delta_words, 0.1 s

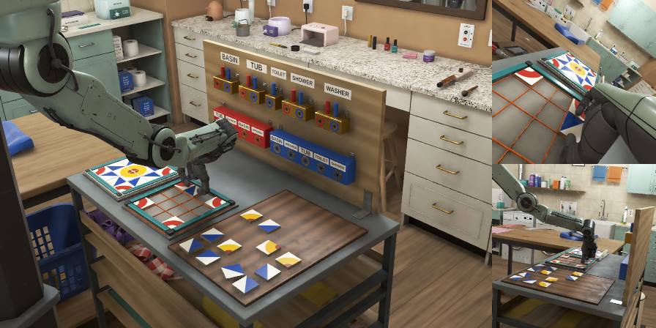R -201 874 1563, -5 100 -1, -67 -2 74, 28, tips 22 24 130, 22 87 131, 8 54 75, -13 52 67. Base. Camera 893, -2 45 89, 100 4 0

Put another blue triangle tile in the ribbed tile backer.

R right 3 up 8 near 9 tipaway 0 open 1t500499499i500503500m500498510r500497508 B500500500
